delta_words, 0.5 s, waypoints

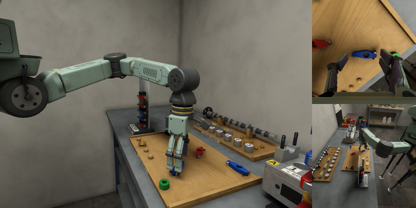R 77 275 474, -1 100 0, -48 0 -88, 84. Base. Camera 327, 0 21 98, 100 0 0

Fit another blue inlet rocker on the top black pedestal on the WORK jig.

R down 21 tipaway 0 B500500500
